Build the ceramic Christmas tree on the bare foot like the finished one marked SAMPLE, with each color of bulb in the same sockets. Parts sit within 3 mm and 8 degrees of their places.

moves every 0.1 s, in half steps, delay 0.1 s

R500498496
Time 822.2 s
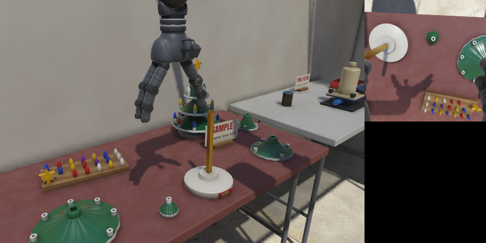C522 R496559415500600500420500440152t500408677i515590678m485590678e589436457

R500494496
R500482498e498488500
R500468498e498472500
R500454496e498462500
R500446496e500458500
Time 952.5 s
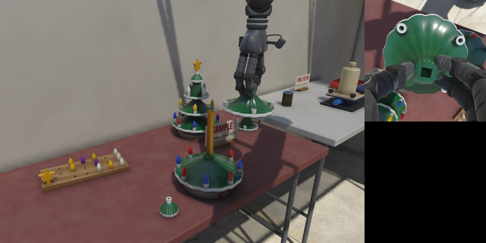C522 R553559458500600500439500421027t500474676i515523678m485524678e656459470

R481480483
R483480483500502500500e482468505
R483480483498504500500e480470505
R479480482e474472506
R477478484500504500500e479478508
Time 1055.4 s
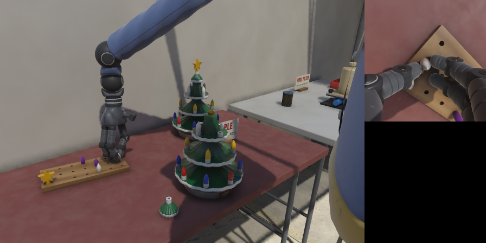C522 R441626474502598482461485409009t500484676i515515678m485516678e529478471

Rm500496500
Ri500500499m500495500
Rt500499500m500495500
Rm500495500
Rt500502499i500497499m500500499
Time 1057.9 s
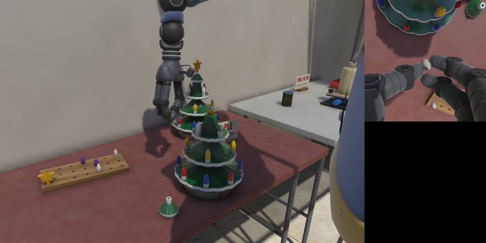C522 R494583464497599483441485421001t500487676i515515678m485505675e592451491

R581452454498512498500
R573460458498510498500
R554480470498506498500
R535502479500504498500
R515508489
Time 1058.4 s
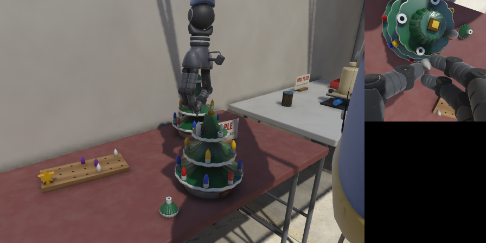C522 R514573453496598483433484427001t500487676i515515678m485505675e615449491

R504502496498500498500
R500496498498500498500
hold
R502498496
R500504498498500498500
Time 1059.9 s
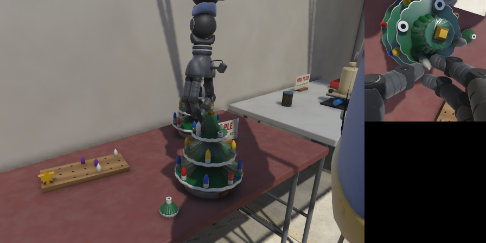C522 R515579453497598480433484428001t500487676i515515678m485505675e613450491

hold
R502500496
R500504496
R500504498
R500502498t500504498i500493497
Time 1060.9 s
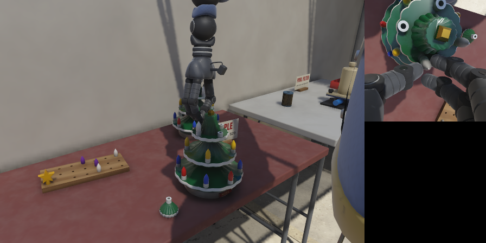C522 R515580453497598480433484428004t500485676i515517678m485506675e613451491

Rt500495501i500504500m500510502
Ri500501500m500510502
Rm500508502
Rm500505501
R500494496t500499500m500503501
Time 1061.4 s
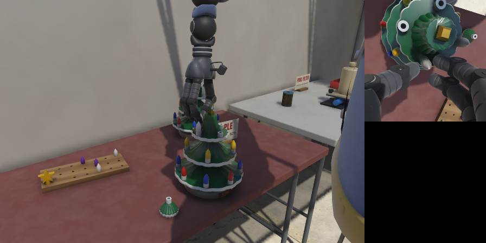C522 R515580453497598480433484428016t500480676i515520678m485517677e613451491

R502472496
R500450498
R494438500500498500500
R480442503500496498500
R457474511500490498500e454482501
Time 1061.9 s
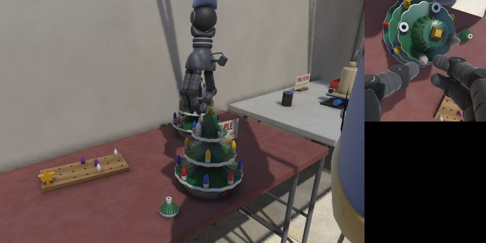C522 R514570454497598480433483427018t500479677i515520678m485519678e614447491

R431512519500484500500e422490502
R416538526502480500500
R410550529502478500500
R410554527502478502500
R410556527502478502500e393520490
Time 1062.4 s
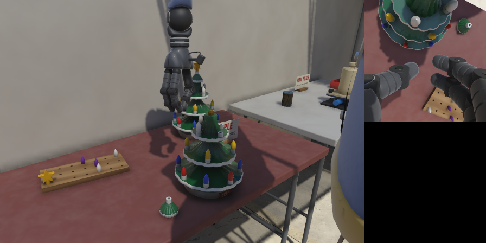C522 R494577461502598480446484418018t500479677i515520678m485519678e588448491

R410554529502478502500
R410554529502478502500
R410558529502478502500
R410558529502478504500e393534470
R408556529502480504500e391534464
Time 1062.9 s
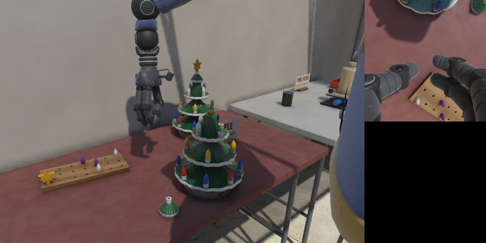C522 R470593470505598480464483408018t500479677i515520678m485519678e559455485

R410554529502480502500e386540456
R410554529502478502500e384546448
R412558529504478504500e390552444
R414554528504480504500e393558438
R426552524502482502500e405576435
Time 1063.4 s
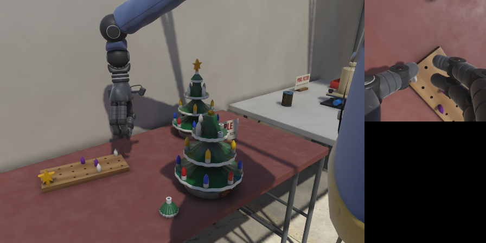C522 R446608479508598482482483403018t500479677i515520678m485519678e529466472

R449546516502486502500e432572447
R475538508
R492520503
hold
hold
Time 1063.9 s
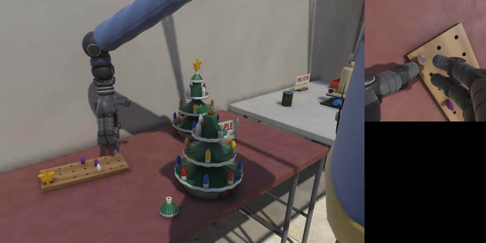C522 R437618482509598483490484402018t500479677i515520678m485519678e520476465

hold
R500510498
R500524498
R500534498
R502532498
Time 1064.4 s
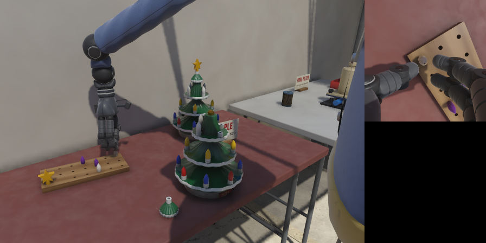C522 R436621482508598483490484402018t500479677i515520678m485519678e518479463

R502522496t500503499i500497499m500498499
R502508496t500501500i500499500m500501500
R502500496t500503499i500498499m500498499
R502500496t500505498i500496499m500496499
Rt500507497i500494498m500494498
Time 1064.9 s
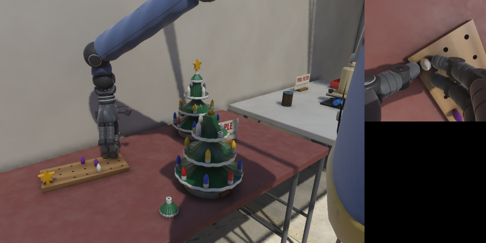C522 R436626482508598483490484402016t500480676i515518678m485519677e518482462

Rt500504499i500497499m500496499
Rt500504499i500497499m500497499
R502484498i500497499
R502460498t500504499i500496499m500498500
R508436493500496500500
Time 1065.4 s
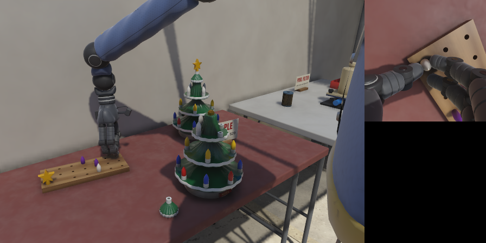C522 R436624482508598483490484402006t500486674i515515677m485513676e519480463

R517422483500490500500i500495499
R532426468500482500500m500498500e524440526
R550438450500474500500i500494498e532436530
R564452437500466498500t500504499e534446526
R567458433500462498500e534454524
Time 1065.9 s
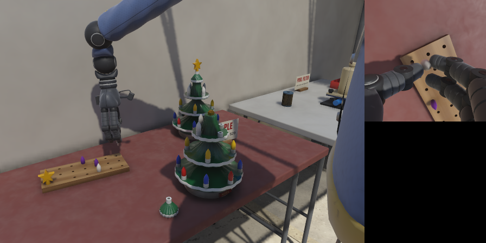C522 R445608474510598485506485401004t500486675i515515677m485511676e530462472

R567462431498462498500m500499500e540476525
R567462433498462498500i500494498e544486527
R569464433498462498500t500505499
R569464433500462498500
R567462431500462498500i500493498m500499500
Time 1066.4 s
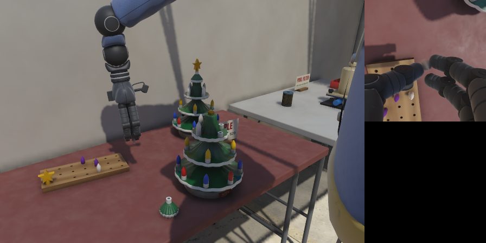C522 R462598457515598490539485409003t500487675i515515677m485510676e542453478

R567462431500462498500t500505498
R567462431498462498500i500492498m500499500e514464503
R569462433498462496500m500499500
R569462435500462498500
R571464437500462498500
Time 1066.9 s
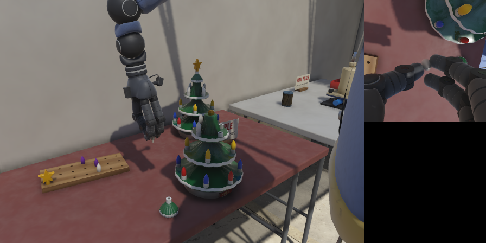C522 R480588439518598496568485428002t500487675i515515678m485509676e548443480

R574462442500462498500
R576464448498462498500e520470503
R581462458498462498500
R588462469500462496500
R593464487500464498500
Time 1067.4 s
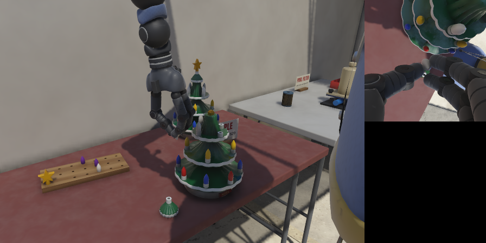C522 R500579426518598502589485456002t500487675i515515678m485508676e556435482

R597466507500466498500e578476520
R596470521500470498500e586478520
R586476524500474498500e588486520
R566488521500482498500e569498515
R541506513500488498500
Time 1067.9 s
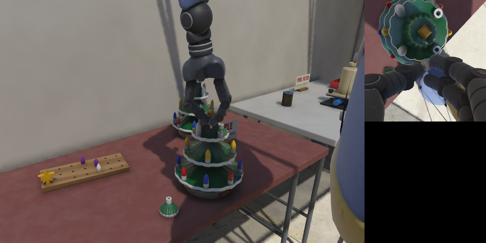C522 R524572430517598507597485483002t500487675i515515678m485508676e577430486

R520512504
R508508499502498498500
hold
hold
hold
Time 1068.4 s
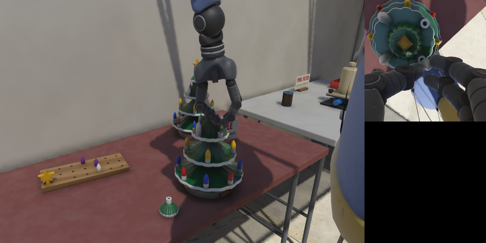C522 R528574431517598508598484486002t500487675i515515678m485508676e578431487

R500498496504500502500
R498502494506500504500
R498504494504500504500
R500506496
R500508496
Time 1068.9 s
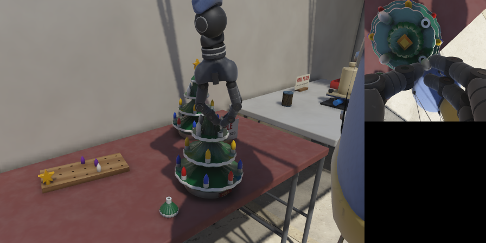C522 R528575431515598510598486486002t500487675i515515678m485508676e576432487

R500508496
R500508498
R500506498
R502506496
R502506496
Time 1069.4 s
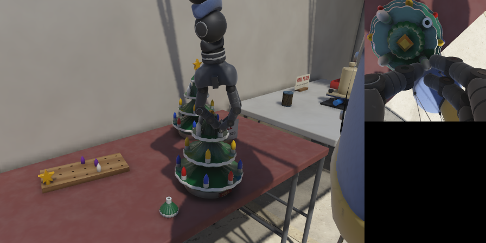C522 R528577431515598510598486486002t500487675i515515678m485508676e575434487

hold
R500500498
hold
hold
R500500496
R500504496
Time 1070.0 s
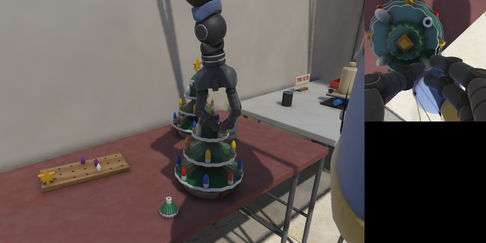C522 R528579431515598510598486486002t500487675i515515678m485508676e575435487

hold
R502502498i500493498
Rt500501499i500498499
Rt500499500i500501500m500501500
Rt500498500i500502500m500503500
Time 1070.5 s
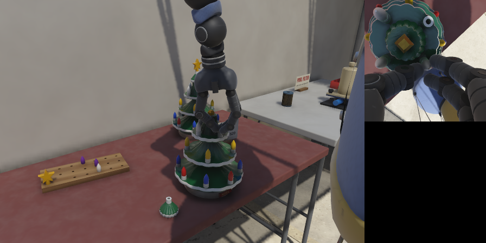C522 R528580431515598510598486486003t500486675i515515678m485508676e575436487

R500498496t500497500i500503500m500504500
Rt500496500i500504500m500505500
hold
Rt500497500i500501500m500505501
R500494498t500497501m500505502
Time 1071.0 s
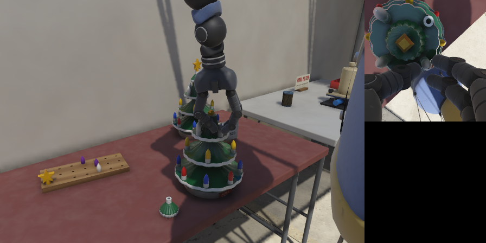C522 R528580431515598510598486486013t500482676i515520678m485514676e575436487

R502474498m500505502
R500452496e518468497
R494438494e518456495
R483438491t500499500m500501500
R457464487m500501500
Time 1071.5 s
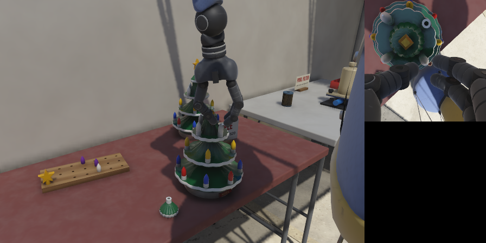C522 R527570431515598510598487486017t500479676i515520678m485519678e577428486

R431496485500498498500
R411522487
R403534491500496500500e416522480
R404540501e424524480
R406540509498498502500e434528481
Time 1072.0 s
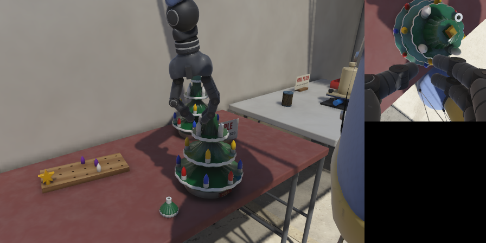C522 R507573429516598511598485488019t500479676i515520678m485520678e555430481

R407540517498498500500
R405540523
R408542525500498502500
R408542527500496502500e444534478
R408540527e442532474
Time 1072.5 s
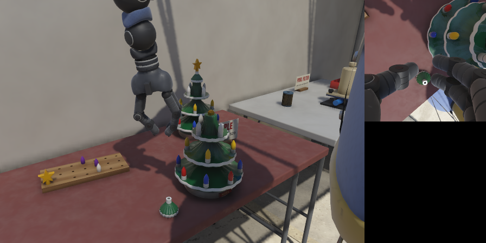C522 R482585435517598509598484490019t500479676i515519678m485520678e538438475

R408540527500498502500e442536472
R408540529500498502500e442540470
R408540529500496502500e439542466
R408540529e439540462
R410542529500498502500
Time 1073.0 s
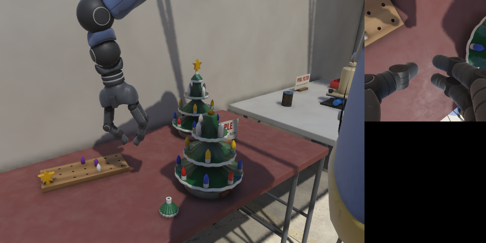C522 R457596444517598509598483493019t500479676i515519678m485520678e521447466

R408542529500496502500e447566466
R412546527e449580466
R424556524i500501500e449578458
R437562519502498502500
R459552513
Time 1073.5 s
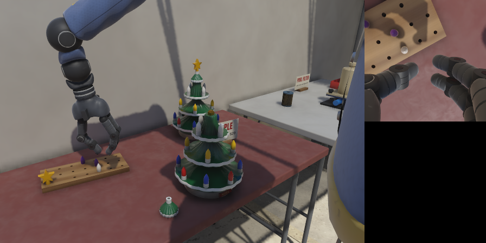C522 R434610451517598508598483494019t500478676i515520678m485520678e507465455

R480540505
R496522502
hold
hold
hold
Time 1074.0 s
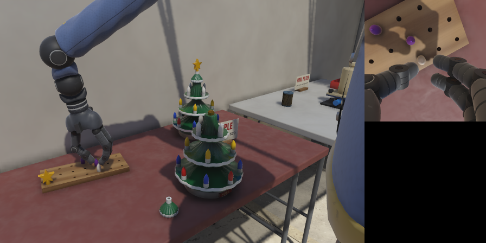C522 R430618453517598509599484495019t500478676i515520678m485520678e504469452

R500510496
R498526496
R500534496
R500532498
R502522498t500503499i500497499m500498499
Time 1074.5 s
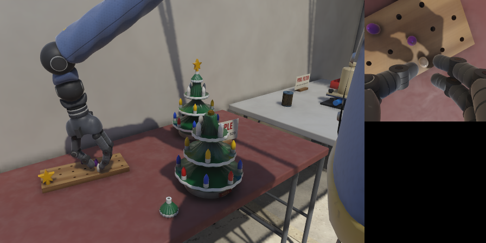C522 R430623453517598509599484495019t500478676i515520678m485520678e503473451

R502512498t500502500i500498500m500498500
Rt500502500i500498500
Rt500504499i500496499m500497499
R504502498t500504499m500496499
Rt500506498i500495498m500495498
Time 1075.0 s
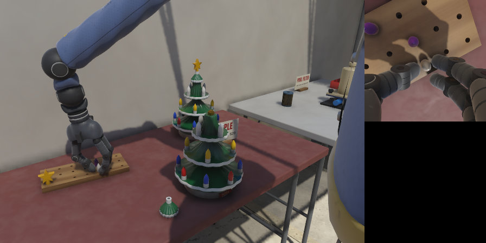C522 R429626453516598509599484495012t500483675i515517677m485517677e503476450

Rt500505499i500496499m500496499
Ri500496499m500497499
R502494498i500495499m500498500
R502474498t500504499m500498500
R504448498m500498500
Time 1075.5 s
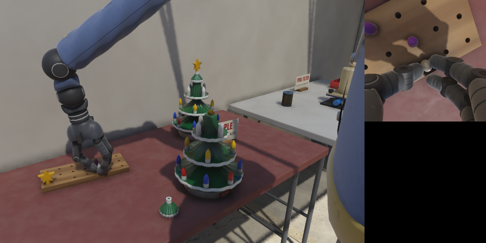C522 R430626453516598509599484495005t500486675i515515677m485512676e503476450

R514424499500494500500i500494498m500498500
R532414500500486498500t500504499
R558422504500476498500i500493498m500499500
R580436502500468500500t500505499m500499500
R593444505498464500500t500505498m500499500e581458562
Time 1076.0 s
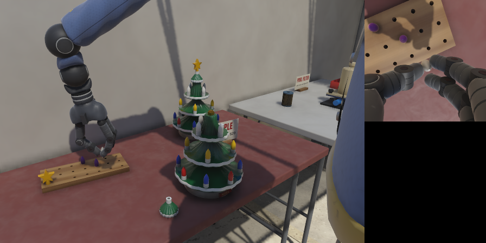C522 R439607454515598511598484508003t500486675i515515677m485510676e515457462

R595446505498462498500i500493498e583466560
R595450505500462498500t500505498i500492498m500499500
R590446503500462498500e584466550
R594454503500462496500t500505498i500492497m500499500e592492551
R595448505500462498500e596480547
